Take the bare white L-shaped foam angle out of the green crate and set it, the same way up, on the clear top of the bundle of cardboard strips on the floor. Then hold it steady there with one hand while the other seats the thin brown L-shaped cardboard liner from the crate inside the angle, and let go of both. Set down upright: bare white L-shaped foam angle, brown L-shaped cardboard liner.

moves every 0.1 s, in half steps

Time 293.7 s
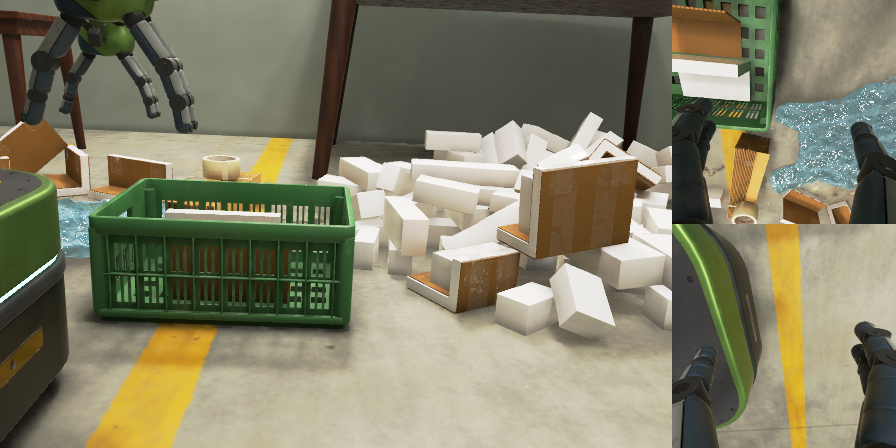C516 R445517404500600500600500501126t500425646i512574647m488574647e397442350 L404527522500600500400500499126t500575645i512426647m488426647e382444450

Rt500501500i500499500m500499500 L500498500t500499500i500501500m500501500
R503500505500496498500t500509500i500491500m500491500 L504500499500496498500t500491500i500509500m500509500
R507500514499488494500t500512500i500488500m500488500 L513504498498488498500t500488500i500512500m500512500
R513502525498478487500t500511499i500489499m500489499 L525508499495478495500t500489500i500511500m500511500
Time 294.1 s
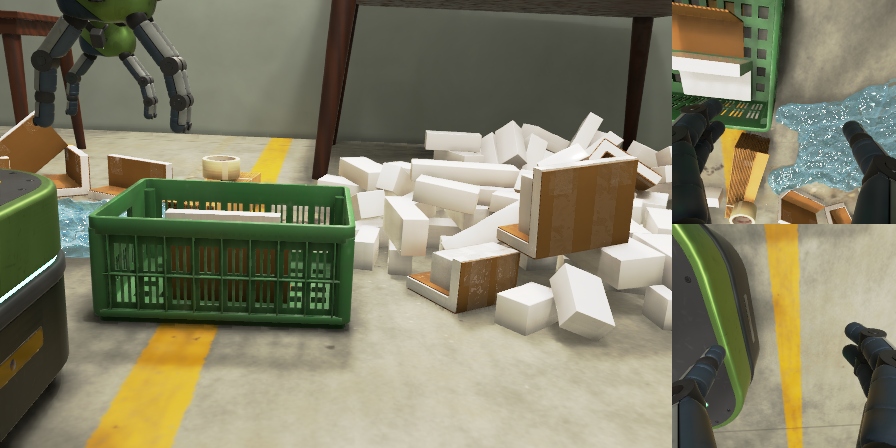C516 R445517405502600500600499505111t500435646i512563647m488563647e398442351 L405527521501600500400501495112t500565646i512437647m488437647e382444451

R519504537499468484500t500510499i500490499m500490499 L537512499493468493500t500489500i500511500m500511500
R524504544498460479500t500511500i500489500m500489500 L543514498492460490500t500489500i500511500m500511500
R525506548498456479500t500512500i500488500m500488500 L547514497490456490500t500489500i500511500m500511500
R527506548498456477500t500512500i500488500m500488500 L547514497490454490500t500489500i500511500m500511500
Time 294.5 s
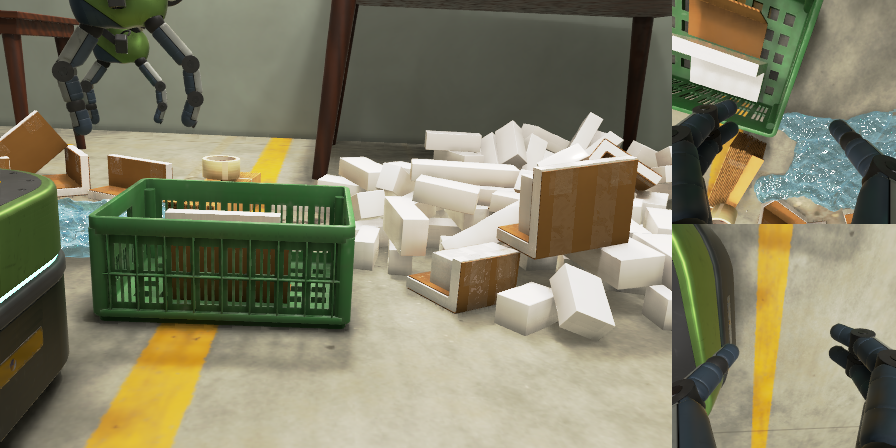C516 R449518412512599500596488526083t500449645i512549647m488549647e400440356 L412530521506600496404505474085t500552646i512450647m488450647e385444457

R527506548498456477500t500512500i500488500m500488500 L547516497488454489500t500489500i500511500m500511500
R525504548498456477500t500512500i500488500m500488500 L547516497490454488500t500489500i500511500m500511500
R525504546498454477500t500512500i500488500m500488500 L547514497490454488500t500489500i500511500m500511500
R525504546498454477500t500501500i500499500m500499500 L546514497490452488500t500495499i500504499m500504499
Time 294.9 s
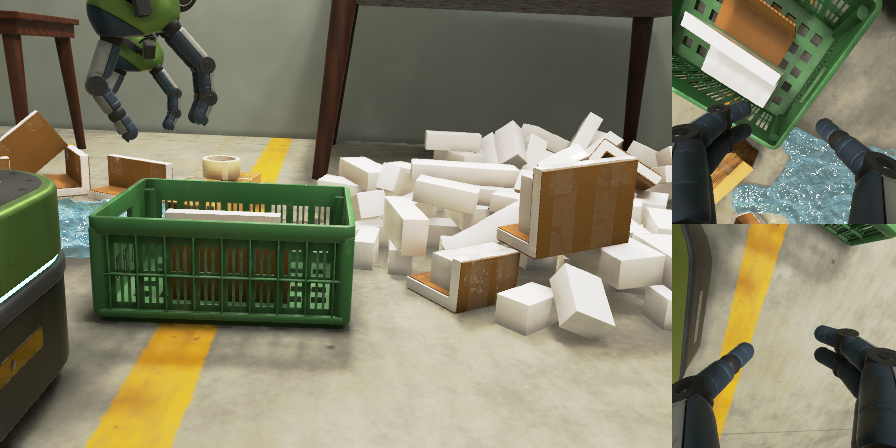C516 R454519419524597504584477549055t500463646i512536647m488536647e402439361 L420533521514599493414508450059t500538646i512463647m488463647e389443463

R524506544498454477500t500511498i500492499m500492499 L546514497490452490500t500483496i500514498m500514498
R524506544498454477500t500504500i500496500m500496500 L544516497488454489500t500496500i500503500m500503500
R524504544498456477500t500505500i500495500m500495500 L546514497490454488500t500486497i500512498m500512498
R524504544498456477500t500508499i500493499m500493499 L546514497490454488500t500506502i500497501m500497501
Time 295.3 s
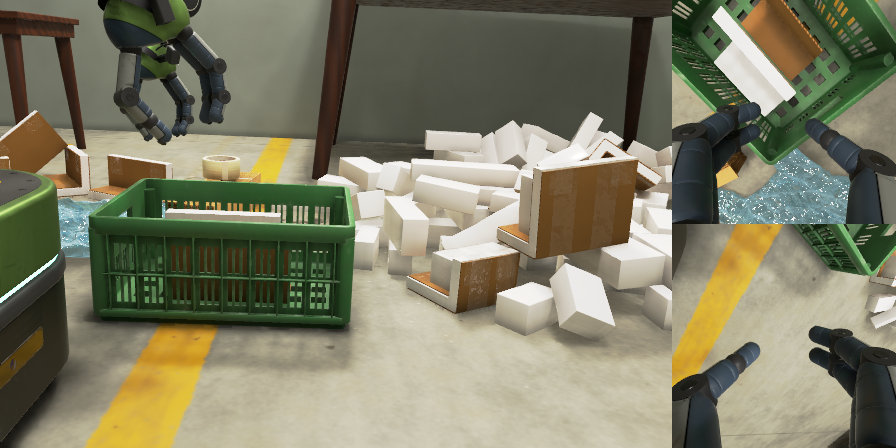C516 R458520426533594509569470566046t500468645i512532646m488532646e402437366 L427535520520598492428509431042t500529644i512470646m488470646e391441469

R524504542499456475500t500520495i500485497m500485497 L546514497490454488500t500506501
R524506542499454475500t500504500i500496500m500496500 L546514497490454488500
R524506542499454475500t500492502i500505501m500505501 L546514497490454488500
R524506544498454477500i500508502m500508502 L544516497490452490500
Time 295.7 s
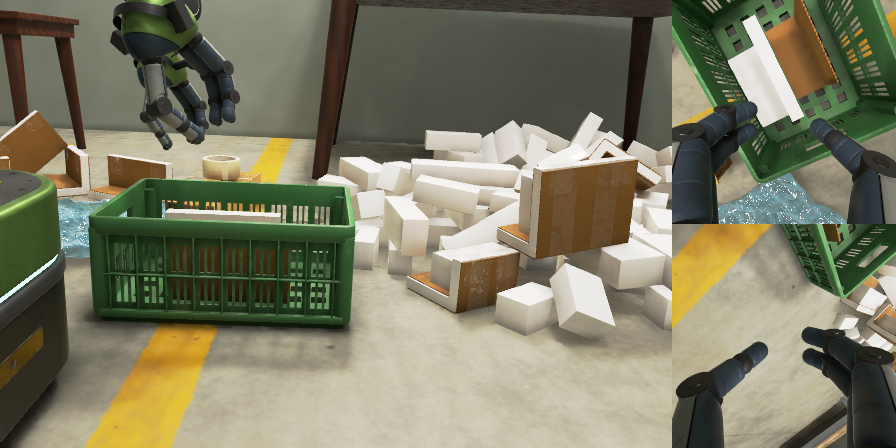C516 R463521434542589519543462582036t500473645i512527646m488527646e402436369 L435538520529595493451508413051t500534645i512467647m488467647e393440472

R524504544498454477500 L546516497490452490500
R526504544498454477500 L547516497490452488500
R526506544498456477500 L548516495490454488500
R525506546498456477500 L548516495490454488500
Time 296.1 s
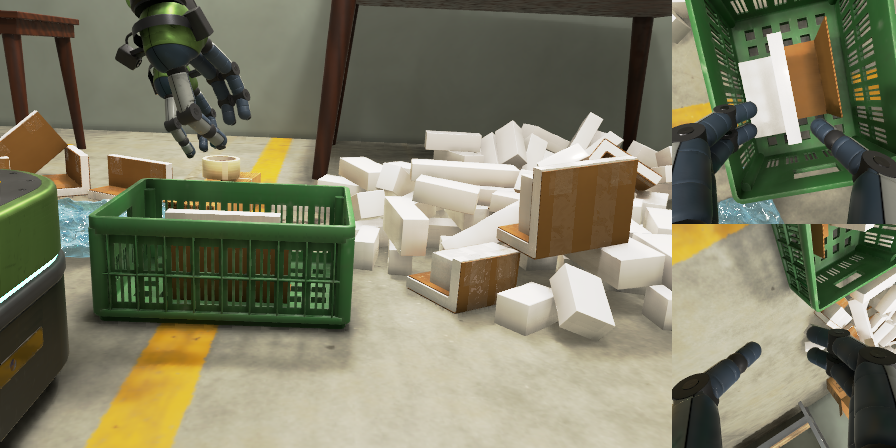C516 R467522440546584528519460589043t500469645i512530647m488530647e403435372 L442541519535594496473506404051t500535645i512467647m488467647e394439475

R527506546499456475500 L548516495490454488500
R529506547499456475500 L544514497492460490500
R527506546498456477500 L535512497494466491500
R526504542498460479500 L525506497495476493500
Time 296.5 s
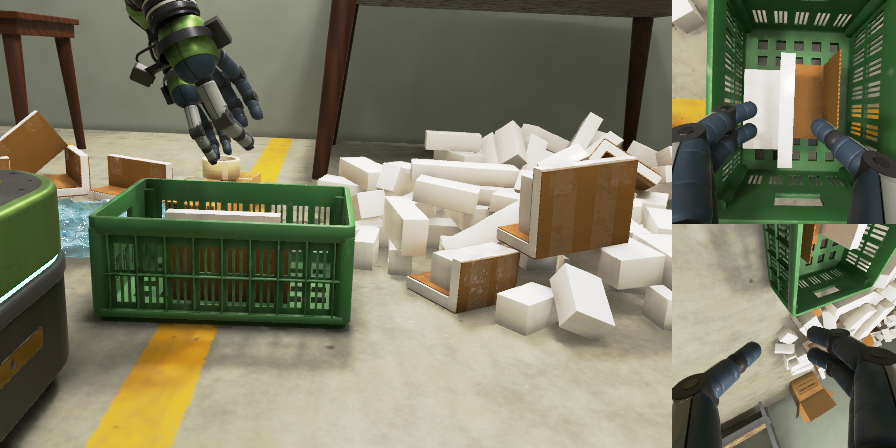C516 R472523448549578539492460591043t500469645i512530647m488530647e404433376 L450544519540591500496502400051t500535645i512467647m488467647e396438477

R521502537499466484500
R513502525498476487500
L502498500
hold
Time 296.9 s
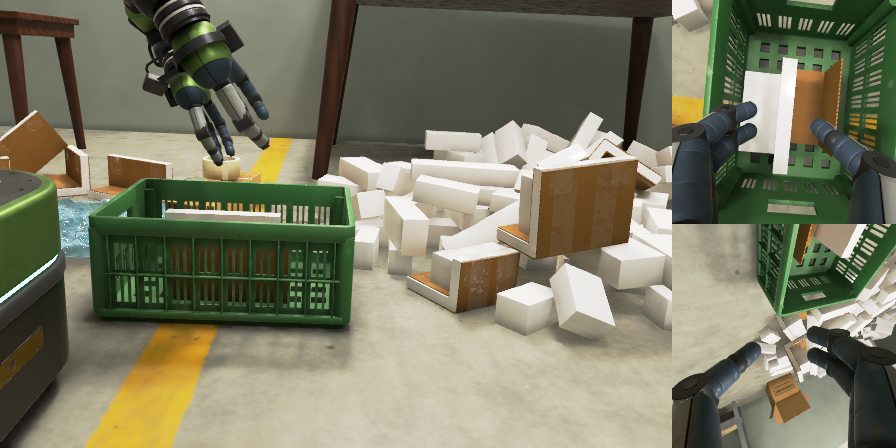C516 R474524453548575545475462589043t500469645i512530647m488530647e406430380 L451544519542591501502501400051t500535645i512467647m488467647e396438477

L500498500
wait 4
L500496498
R498496498
hold
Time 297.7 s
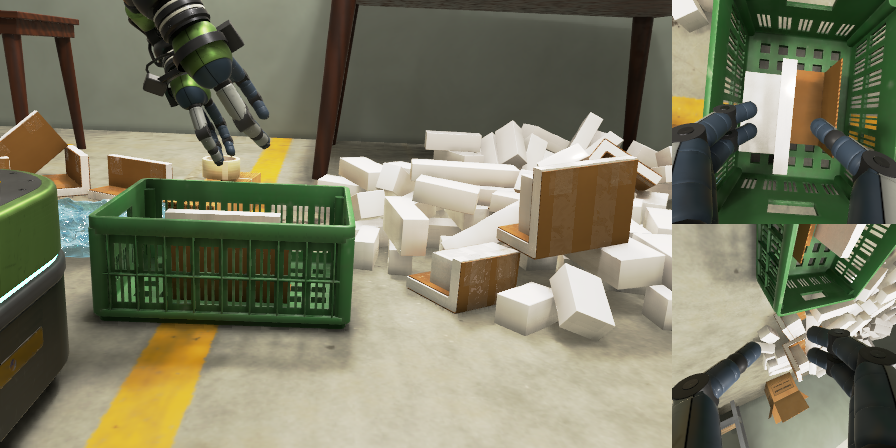C516 R474524453548575546474462589043t500469645i512530647m488530647e406430380 L452544519542591501502501400051t500535645i512467647m488467647e396438477

hold
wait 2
L498496500
Re499508496 Le499506496
Re496516491 Le496516491
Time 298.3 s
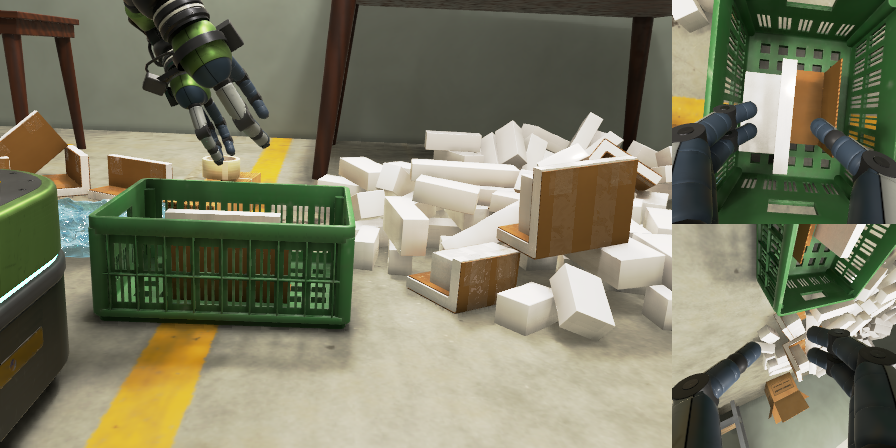C516 R474523453548575546474462589043t500469645i512530647m488530647e406431379 L451544519542591501502501400051t500535645i512467647m488467647e396438477

R500498500e493528486 Le493524484
Re491536484 Le490534480
R500496500e489544482 Le487540475
Re488550479 Le487546473
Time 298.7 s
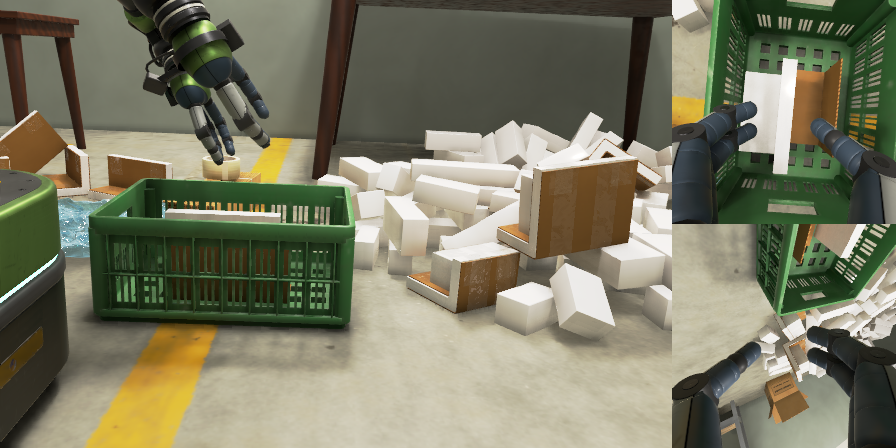C516 R474523453548575546474462589043t500469645i512530647m488530647e404436377 L451544519542591501502501400051t500535645i512467647m488467647e394443474

Re488556477 L500496498e485552473
Re488560477 Le485556473
Re488564479 Le485560473
Re490566480 Le485562474
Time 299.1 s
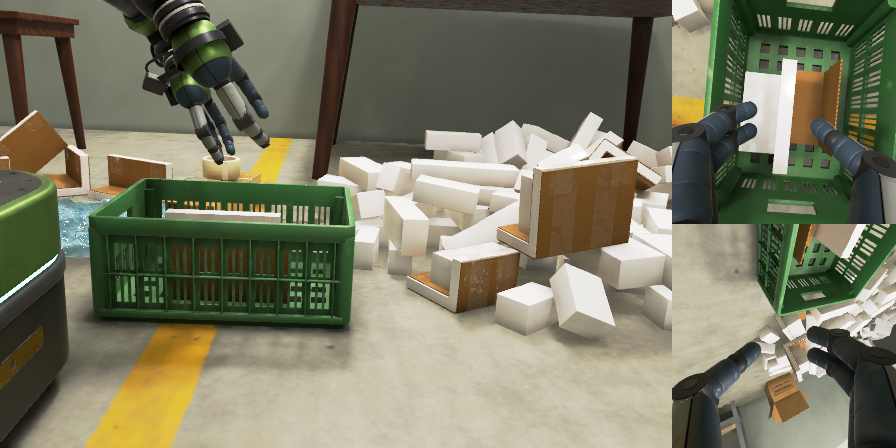C516 R474523453548575546474462589043t500469645i512530647m488530647e402445373 L452544519542591501502501400051t500535645i512467647m488467647e392452469

Re491566484 Le487562475
Re491564484 Le488562479
Re493562486 Le489560482
Re494560489 Le491560484
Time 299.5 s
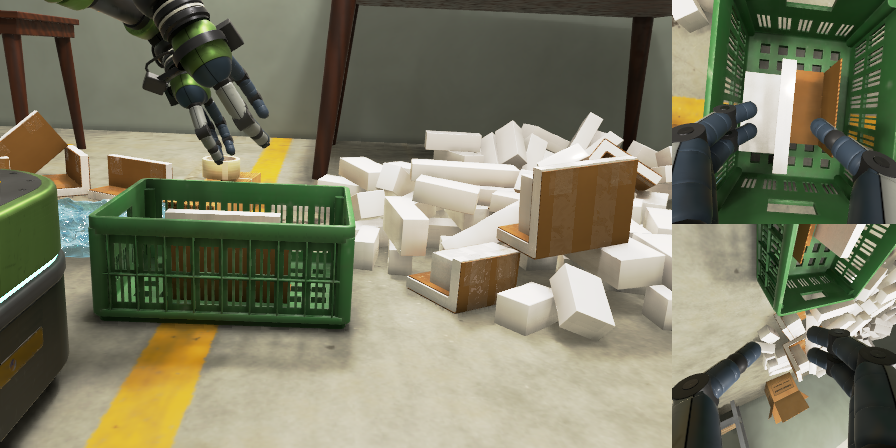C516 R474523453548575546474462589043t500469645i512530647m488530647e401456370 L452544519542591501502501400051t500535645i512467647m488467647e389462465

Re496560491 Le493558486
Re495560493 Le493558486
Re497558493 Le494558489
Re499558496 Le494558491
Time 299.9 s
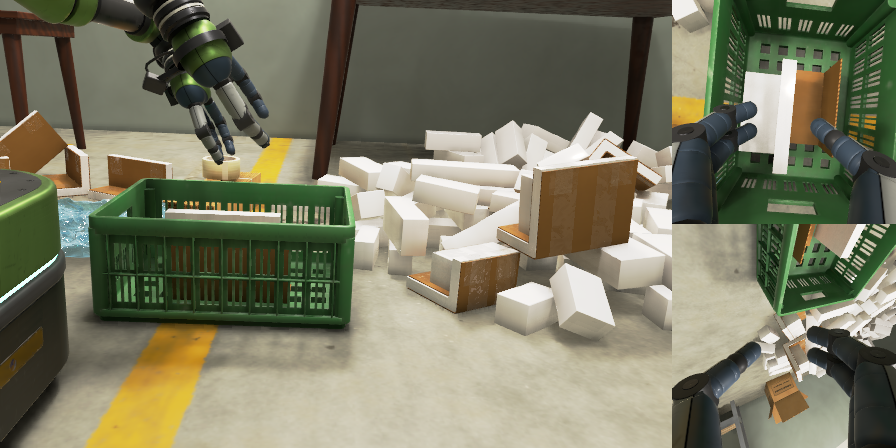C516 R474523453548575546474462589043t500469645i512530647m488530647e400465369 L452544519542591502502501400051t500535645i512467647m488467647e388471462

Re498556498 L500500500e495556493
Re500548498 Le497550495
R500500500e500540500 Le499540496
Re500530500 Le498532498
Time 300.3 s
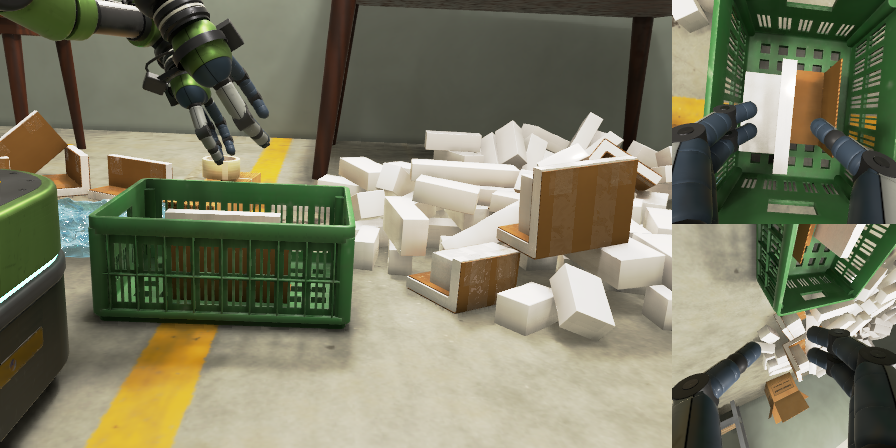C516 R474523453548575546474462589043t500469645i512530647m488530647e399473369 L452544519542591501502501400051t500535645i512467647m488467647e387479461

hold
Re500516500 Le500518500
L498500500
hold
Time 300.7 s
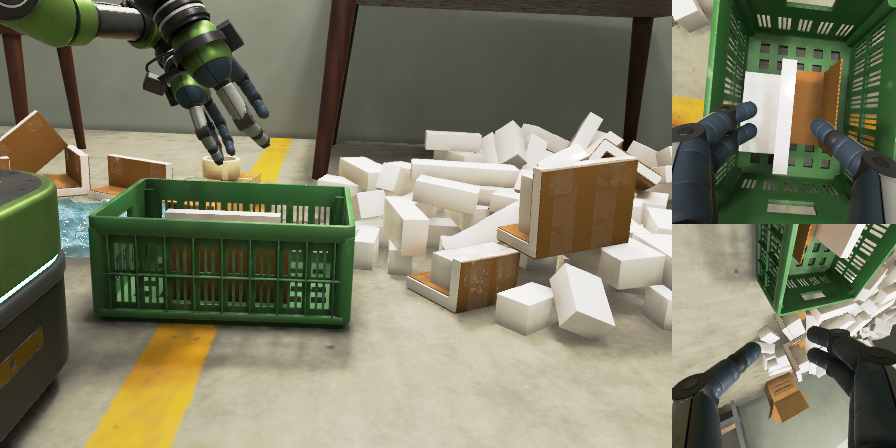C516 R474523453548575546474462589043t500469645i512530647m488530647e399476369 L452544519542591501502501400051t500535645i512467647m488467647e387483460

hold
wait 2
L500502500
R500498500e500510500 L500508500e502510502
Re500520500 L500518500e502520502
